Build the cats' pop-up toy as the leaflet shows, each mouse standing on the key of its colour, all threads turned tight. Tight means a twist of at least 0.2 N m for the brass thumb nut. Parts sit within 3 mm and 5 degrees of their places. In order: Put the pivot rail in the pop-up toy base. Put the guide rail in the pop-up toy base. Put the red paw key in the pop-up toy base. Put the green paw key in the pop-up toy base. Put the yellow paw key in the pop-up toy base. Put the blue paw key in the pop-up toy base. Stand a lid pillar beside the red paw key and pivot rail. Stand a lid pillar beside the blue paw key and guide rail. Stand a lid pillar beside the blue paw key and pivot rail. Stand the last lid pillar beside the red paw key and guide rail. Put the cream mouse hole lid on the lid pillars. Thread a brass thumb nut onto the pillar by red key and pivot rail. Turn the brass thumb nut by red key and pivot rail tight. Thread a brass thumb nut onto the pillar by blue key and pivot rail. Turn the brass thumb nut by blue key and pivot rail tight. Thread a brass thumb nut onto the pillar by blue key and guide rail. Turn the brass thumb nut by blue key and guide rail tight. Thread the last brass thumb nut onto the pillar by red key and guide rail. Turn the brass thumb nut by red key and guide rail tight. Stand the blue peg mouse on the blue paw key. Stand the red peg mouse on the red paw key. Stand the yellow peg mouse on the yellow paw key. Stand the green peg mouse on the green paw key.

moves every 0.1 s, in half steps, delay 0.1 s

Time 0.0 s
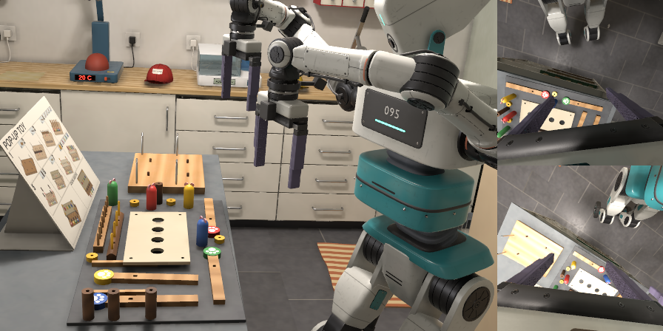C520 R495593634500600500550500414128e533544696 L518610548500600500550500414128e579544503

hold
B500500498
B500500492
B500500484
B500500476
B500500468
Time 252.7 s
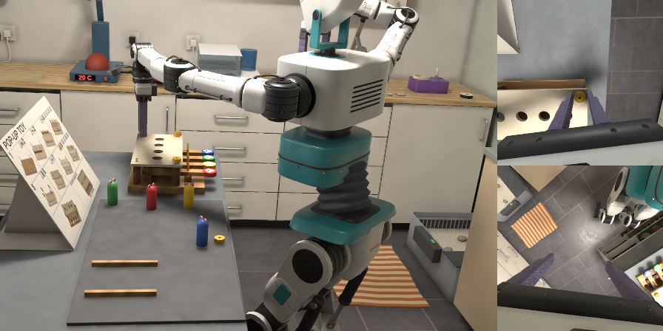C520 R560593770500600500437500422128e631544757 L419643711500600500466500594035e454579645

L500500500500384500500
L500500500500384500500
L500500500500382500500
L500500500500382500500
L500500500500410500500
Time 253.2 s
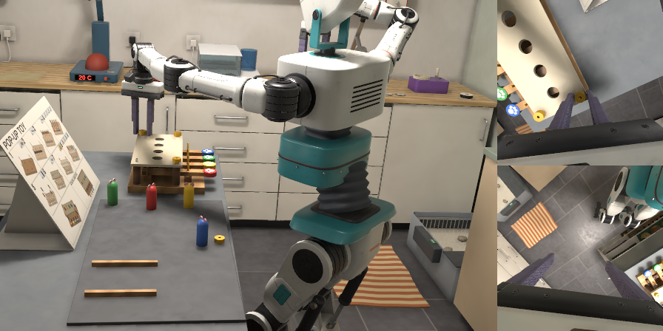C520 R560593770500600500437500422128e631544757 L419643711500600500401500510035e455579645

L501500498500458500500
hold
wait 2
L500500500500500500465
hold
hold
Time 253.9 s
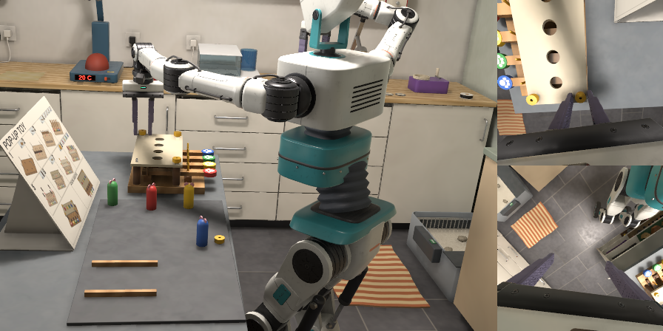C520 R560593770500600500437500422128e631544757 L419643711500600500402500480035e454579644

hold
hold
hold
L502500501500528500500
L502500501498574499500
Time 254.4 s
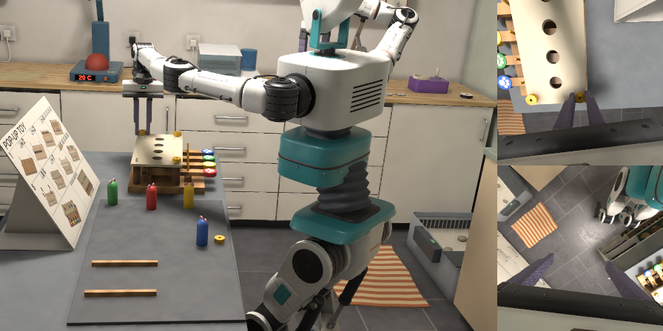C520 R560593770500600500437500422128e631544757 L419643711500600500401500483024e454579644

L500500500498606499500
L500502500500616500500
L501502498501618498500
L500500500501618498500
L500500500500616500500
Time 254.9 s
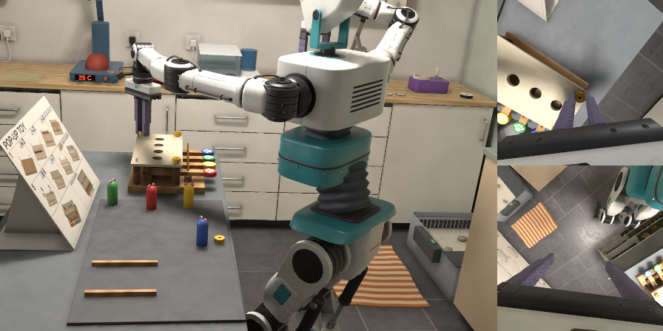C520 R560593770500600500437500422128e631544757 L419643711500600500434500575023e455579645

L498500499500616500500
L498502499500618500500
L498502499501618498500
L497502500501616498500
L499502502500616500500
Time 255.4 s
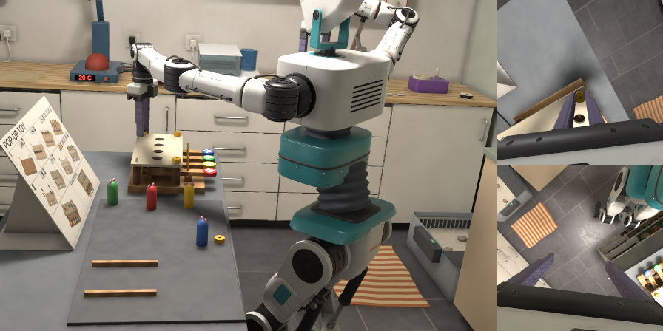C520 R560593770500600500437500422128e631544757 L419643711501600500539500592023e455579645

L499502502500618500500
L499500502500618500500
L499500502501618498500
L499500502501618498500
L499500502501618498500
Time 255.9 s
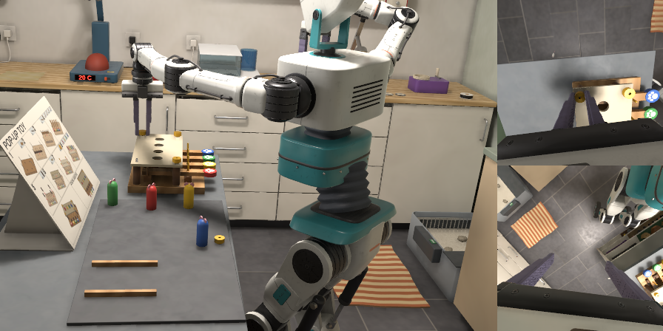C520 R560593770500600500437500422128e631544757 L419643711501600499600499505023e455579645

L500500503501618498500
L500500503501616498500
L500500503501616498500
L500502503501618498500
L500502503500618500500
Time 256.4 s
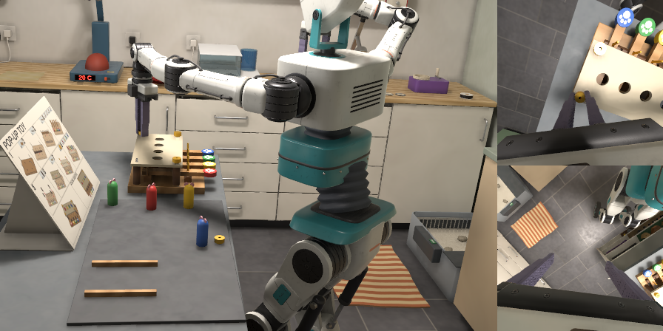C520 R560593770500600500437500422128e631544757 L419643711500600499548499412023e455579646

L502502501500618500500
L502500501501618498500
L502500501501618498500
L502500501500618500500
L502500501500590500500
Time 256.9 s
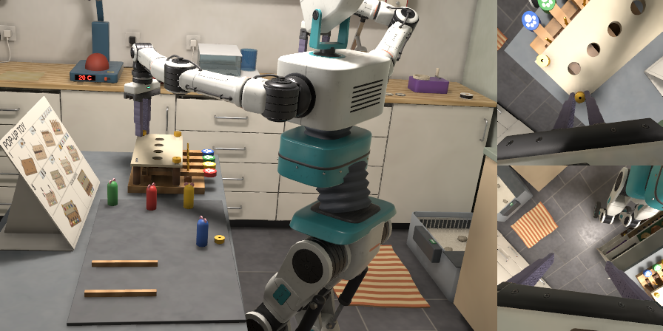C520 R560593770500600500437500422128e631544757 L419643711500600500441500419023e455579645

L502500501500542500500
hold
hold
L503500500500500500512
hold
hold
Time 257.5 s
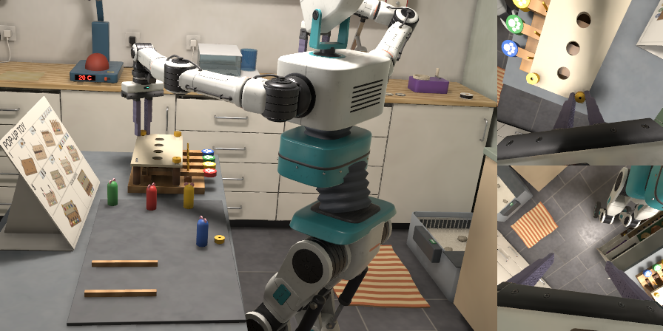C520 R560593770500600500437500422128e631544757 L419644711500600500420500440023e455579645

hold
L497502500500492500500
L497502500500452500500
L500500500500410500500
L501498498500392500500
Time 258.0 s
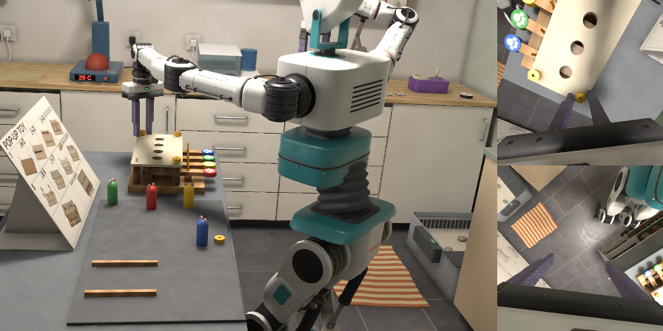C520 R560593770500600500437500422128e631544757 L419644711500600500431500428035e455579645

L498500499500390500500
L498500499500390500500
L500500500500388500500
L500500500500388500500
L500500500500388500500
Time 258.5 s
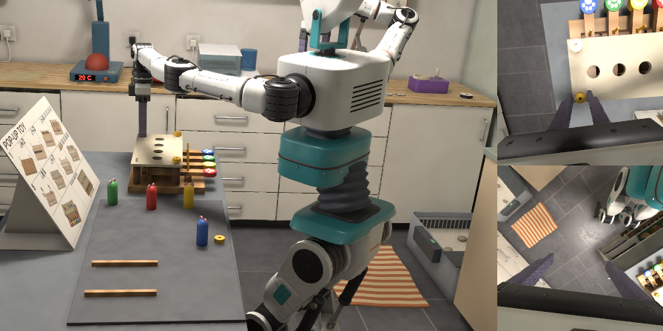C520 R560593770500600500437500422128e631544757 L419644711500600499528499404035e455579645

L502500501500388500500
L500500500500390500500
L500500500500390500500
L500500500500388500500
L500500500500388500500
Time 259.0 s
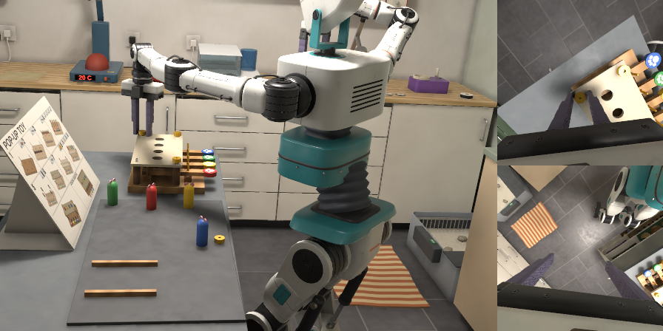C520 R560593770500600500437500422128e631544757 L419644711501600500597499478035e455579645

L500500500500388500500
L500500500500388500500
L500500500499390502500
L500500500499390502500
L502500501500388500500
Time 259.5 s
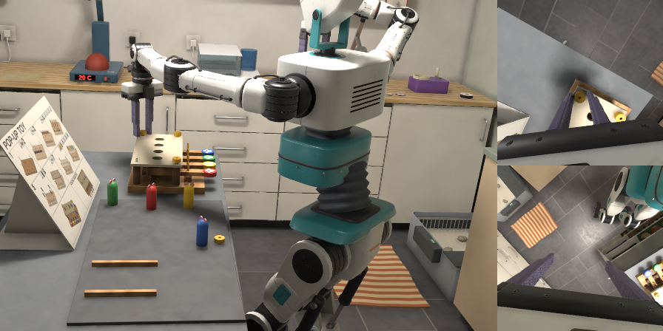C520 R560593770500600500437500422128e631544757 L419644711501600500566500575035e455579645

L500500500500388500500
L500500500500390500500
L500500500500390500500
L500500500500396500500
L500500500500436500500
